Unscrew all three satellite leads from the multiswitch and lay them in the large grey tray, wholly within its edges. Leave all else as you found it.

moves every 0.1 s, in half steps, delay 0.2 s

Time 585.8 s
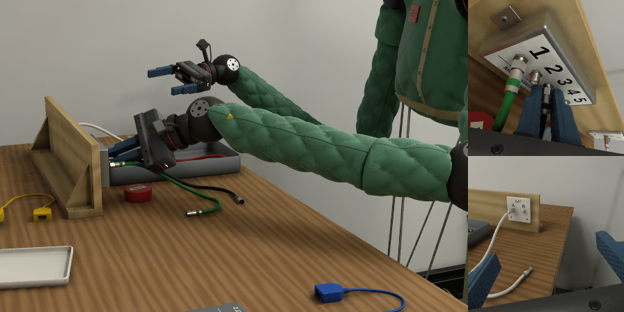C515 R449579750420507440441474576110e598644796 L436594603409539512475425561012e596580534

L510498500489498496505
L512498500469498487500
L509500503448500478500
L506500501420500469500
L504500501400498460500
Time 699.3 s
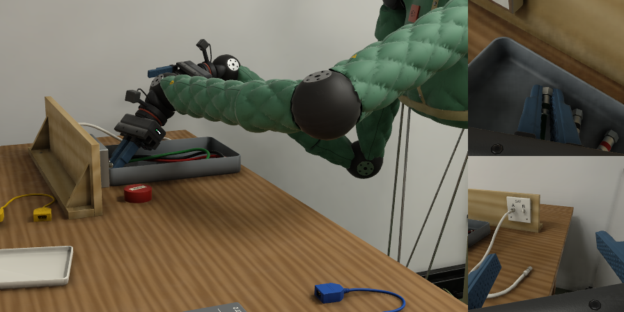C515 R450579750420507440441474576110e598644797 L433609640446568451433500574010e540559567

hold
hold
hold
L504494499
L504488499
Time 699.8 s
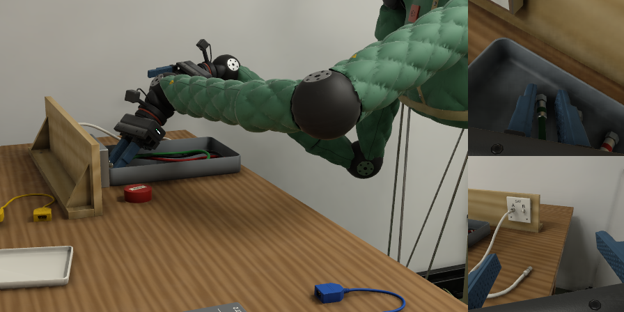C515 R450579750420507440441474576110e598644797 L433609639446568451433500574022e540558567

L504470501
L507450503
L511426508
L516408512500500502500
L523400518497500505500
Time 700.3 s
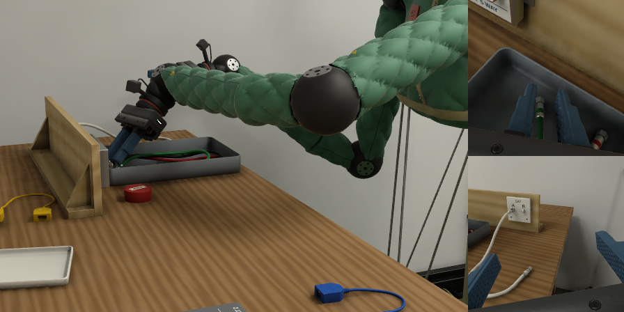C515 R450579750420507440441474576110e598644796 L434600640446568451433500574022e539555566

L530404523493500507500
L538408532491500510500
L540420534489500510500
L535440531491500510500
L528456522493498507500
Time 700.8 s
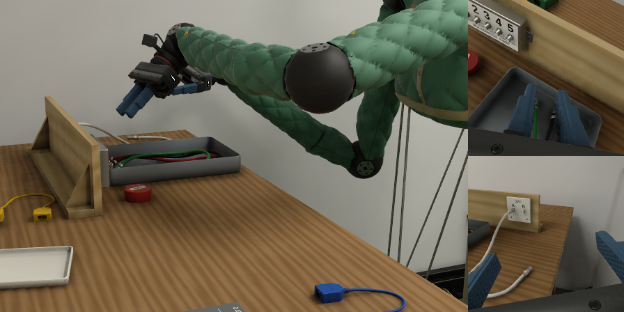C515 R450579750420507440441474576110e598644797 L442576647441562448433500575022e536545566

L516478510497498505500
L507490503498500502500
hold
hold
hold
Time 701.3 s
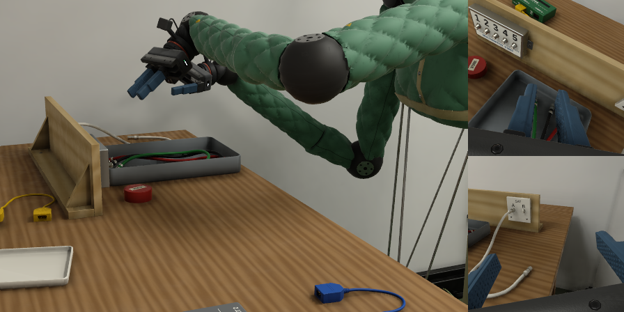C515 R449579750420507440441474576110e598644796 L445571651439558445433500574022e534543568

hold
hold
hold
hold
hold
